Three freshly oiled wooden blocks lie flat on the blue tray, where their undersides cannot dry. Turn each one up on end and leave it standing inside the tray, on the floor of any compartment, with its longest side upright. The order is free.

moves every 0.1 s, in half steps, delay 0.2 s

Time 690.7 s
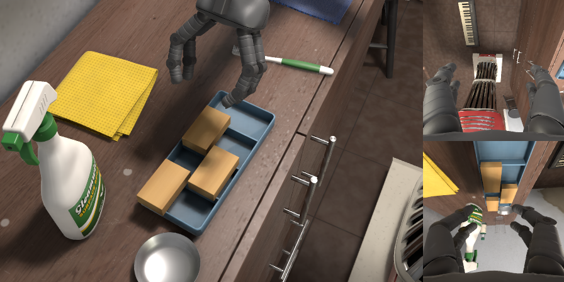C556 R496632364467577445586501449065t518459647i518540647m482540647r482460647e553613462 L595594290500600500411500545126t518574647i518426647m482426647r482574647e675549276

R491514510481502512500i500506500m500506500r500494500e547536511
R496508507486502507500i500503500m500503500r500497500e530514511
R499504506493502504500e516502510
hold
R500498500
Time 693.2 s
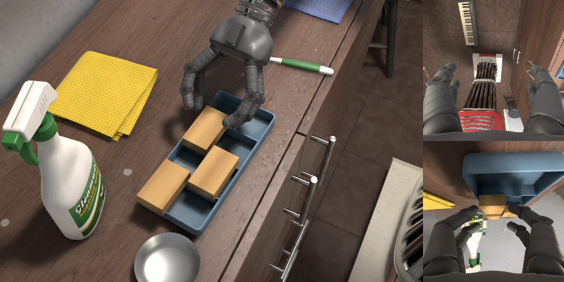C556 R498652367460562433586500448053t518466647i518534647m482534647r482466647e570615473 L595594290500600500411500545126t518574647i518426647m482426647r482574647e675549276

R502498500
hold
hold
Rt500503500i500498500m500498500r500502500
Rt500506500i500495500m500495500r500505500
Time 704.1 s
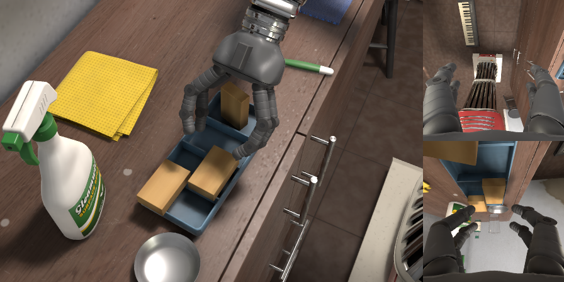C556 R500641348463571440585500448064t518460647i518540646m482539646r482461646e547600462 L595594290500600500411500545126t518574647i518426647m482426647r482574647e675549276

hold
R502508500t500504500i500497500m500497500r500503500
R502518500t500505500i500495500m500495500r500505500
R502530500t500501500i500499500m500499500r500501500
R500538500498498500500t500508499i500488499m500488499r500512499e498490501
R502540500t500501500i500499500m500499500r500501500e492476498
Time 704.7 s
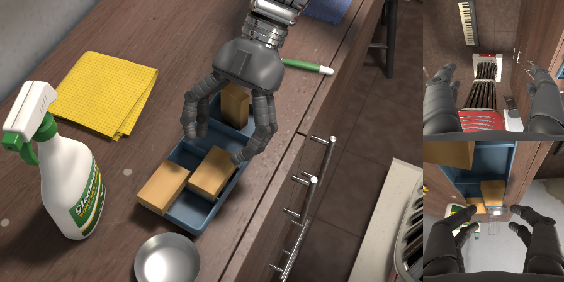C556 R500644347463571440585500448057t518464647i518537646m482536646r482464646e546600461 L595594290500600500411500545126t518574647i518426647m482426647r482574647e675549276

R501532502t500505499i500493499m500494499r500506499e490472498
R501522502t500498501i500503501m500503501r500497501e491478496
R500514500m500503501e493486496
hold
Rt500499500i500501500
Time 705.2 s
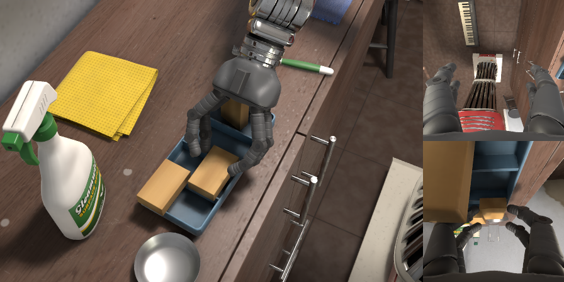C556 R501653347464571439586500448049t518467647i518532646m482532646r482468646e545595461 L595594290500600500411500545126t518574647i518426647m482426647r482574647e675549276

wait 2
Rt500505500i500496500m500496500r500504500
Rt500508500i500492500m500493500r500507500
R501498502t500511500i500489500m500490500r500510500
Rt500511500i500489500m500489500r500512500
Rt500503499i500497499m500498499r500502499
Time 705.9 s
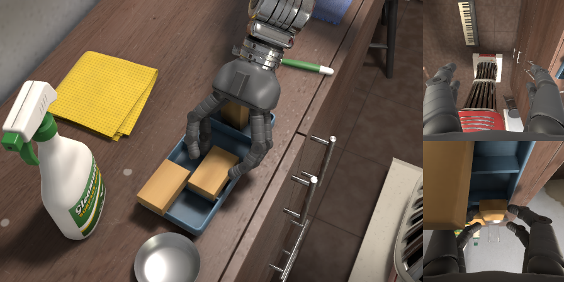C556 R500654347464571439586500448046t518470647i518531647m482532647r482469647e544594460 L595594290500600500411500545126t518574647i518426647m482426647r482574647e675549276

Rt500515494i500478492m500483493r500517493
Rt500528487i500459480m500467483r500533483
Rt500537481i500449470m500458474r500541474
R500492500t500536482i500450471m500472483r500527482
R500484500t500538482i500448470m500475486r500525485
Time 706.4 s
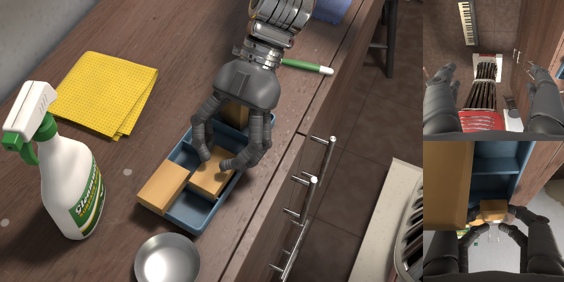C556 R501654347464571439586500448039t518474647i518528647m482510640r482491641e544594460 L595594290500600500411500545126t518574647i518426647m482426647r482574647e675549276

R500472502500500502500
R494458507501498502500t500537482
R482450514503494505500
R468446523506490510500
R465452527506488510500m500475483r500525483
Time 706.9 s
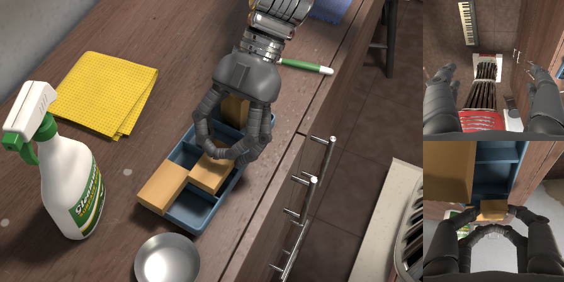C556 R500649348463571439586501449038t518475646i518528646m482505640r482495640e545594461 L595594290500600500411500545126t518574647i518426647m482426647r482574647e675549276

R472464522506490510500
R480478516512476521500e503498503
R492488506525450543500e500490502
R500494502536430560500e498482501
R502496500540422567500
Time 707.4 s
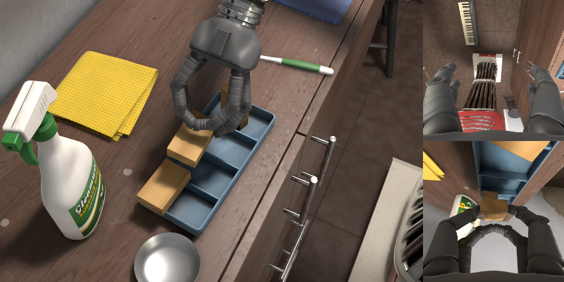C556 R493639353464571440591514462038t518475646i518528646m482505640r482495640e547592464 L595594290500600500411500545126t518574647i518426647m482426647r482574647e675549276

R500498498540424567500
R500498500540422569500e497486497
R502498500538422566500
R501498502540422567500
R502496500540422567500
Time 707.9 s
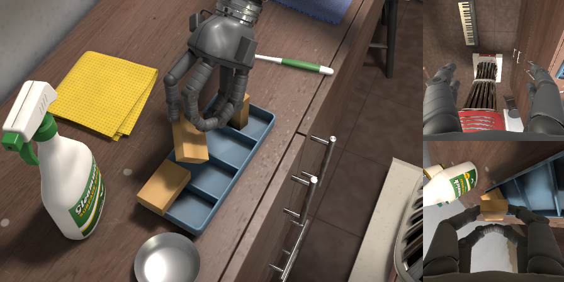C556 R492638353463571440567565536038t518475646i518528646m482505640r482495640e546587464 L595594290500600500411500545126t518574647i518426647m482426647r482574647e675549276

R502496500540422567500e498488500
R501498502540420569500
R500498502540422567500
R501496502540422567500
R502496500538422566500e499488498
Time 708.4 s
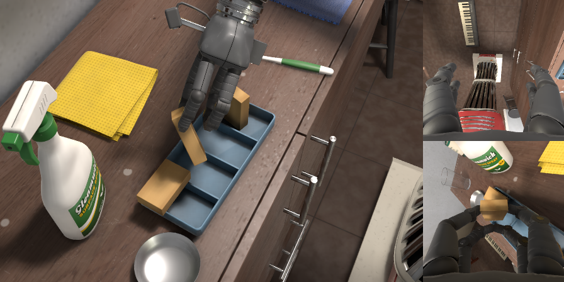C556 R492638353463571440479557580038t518475646i518528646m482505640r482495640e545583463 L595594290500600500411500545126t518574647i518426647m482426647r482574647e675549276

R500500502531438552500
R497506503516468528500
R497514505507484514500
R494520507506488510500
R494522507506490508500
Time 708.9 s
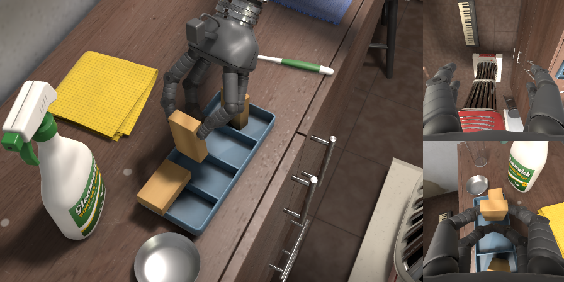C556 R492639353463571440420509559038t518475646i518528646m482505640r482495640e545579463 L595594290500600500411500545126t518574647i518426647m482426647r482574647e675549276

R497518505504492507500
R499510504
hold
R500498502500500500500
hold
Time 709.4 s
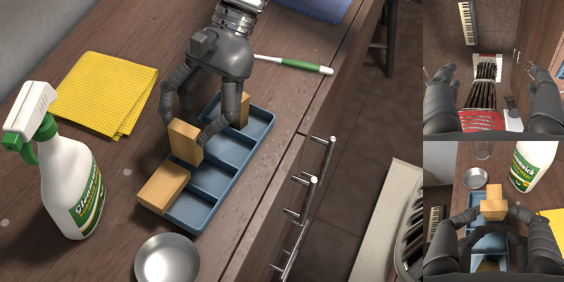C556 R491645354464571440415500552038t518475646i518528646m482505640r482495640e544579462 L595594290500600500411500545126t518574647i518426647m482426647r482574647e675549276

hold
R502502500
R502510499500500502500
R502520500
R502526500
R500524500
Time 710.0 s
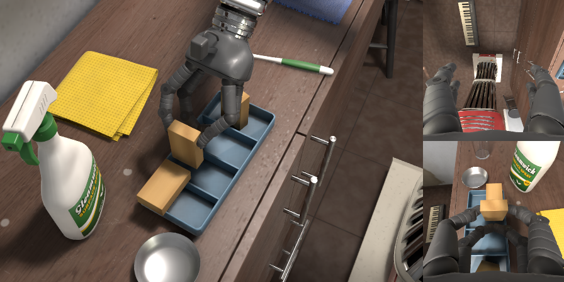C556 R491646354463571440415500552038t518475646i518528646m482505640r482495640e543579461 L595594290500600500411500545126t518574647i518426647m482426647r482574647e675549276

R501520502
R501512502
R501504502
hold
R500498502
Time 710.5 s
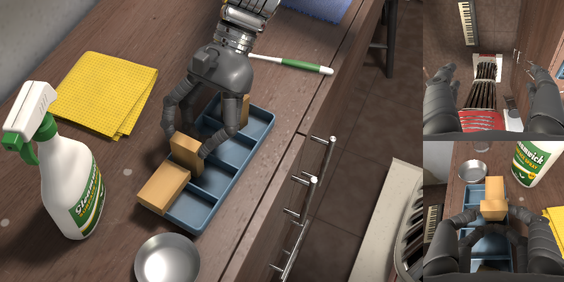C556 R491652354463571440415500552038t518475646i518528646m482505640r482495640e542579460 L595594290500600500411500545126t518574647i518426647m482426647r482574647e675549276

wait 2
Rt500529488i500458480m500480488r500520488
Rt500510497i500484496m500493496r500507496
Rt500499500i500500501m500500501r500500501
Rm500501500r500499500
Ri500501500
Rt500500499m500500499r500500499
Rt500498500i500502499m500502500r500498500
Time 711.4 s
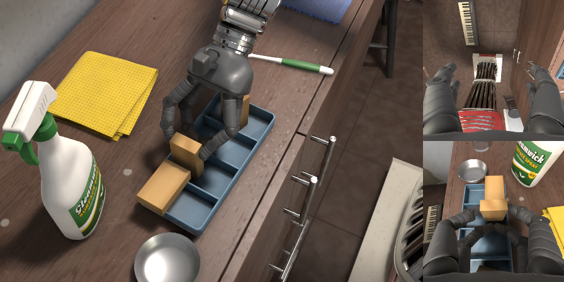C556 R491653354463571440415500552042t518472646i518530648m482507641r482493641e542580459 L595594290500600500411500545126t518574647i518426647m482426647r482574647e675549276

Rt500493500i500506499m500511503r500489503
Rt500490500i500509499m500521504r500479504
Rt500489500i500510500m500526505r500474505
Rm500521503r500479503
Rt500497500i500503500m500514502r500486502
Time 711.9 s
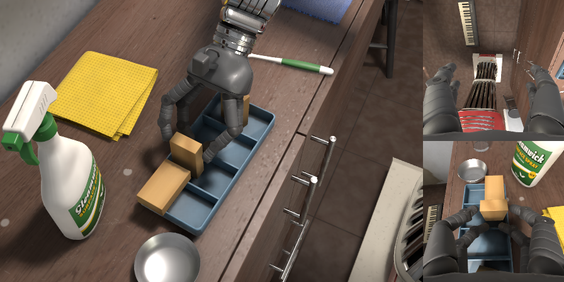C556 R491653354463571440415500552058t518464646i518537646m482521644r482479644e542580459 L595594290500600500411500545126t518574647i518426647m482426647r482574647e675549276

Rt500500501i500499500
Rt500501500
Ri500498500
Rt500501500r500499500
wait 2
R503488505
R504476507
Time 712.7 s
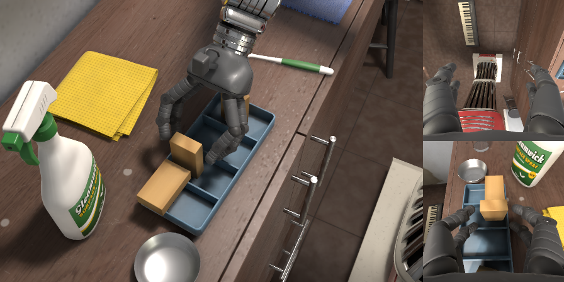C556 R491653354463571440415500552064t518460647i518540647m482539647r482461647e542580459 L595594290500600500411500545126t518574647i518426647m482426647r482574647e675549276

R507460512e515500516
R507448512501502496500
R501440506504508491500
R497444497506512485500
R496454493504512484500
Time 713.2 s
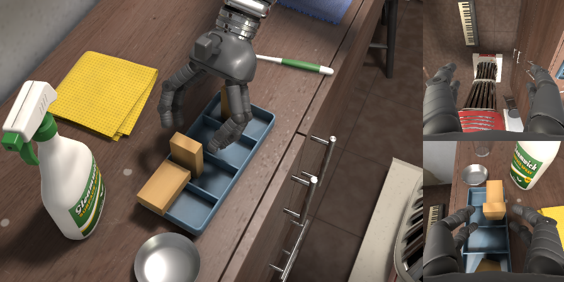C556 R492645355463571441415500553064t518460647i518540647m482539647r482461647e545579463 L596594290500600500411500545126t518574647i518426647m482426647r482574647e675549276

R496466493500514484500
R497480495487540468500
R498492500472568451500
R500498502466582443500e499512498
R501498504464584440500
